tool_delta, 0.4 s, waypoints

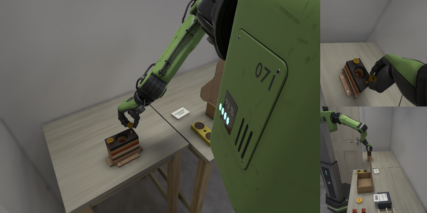R -124 528 556, 2 100 1, -89 1 45, 18, tips 15 32 124, 24 65 125, 6 65 125, -10 43 56. Base. Camera 686, -1 62 78, 100 2 0

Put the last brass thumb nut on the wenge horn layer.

R502501510501498482485t501510497i499495499m500494498r500500500 B500500500
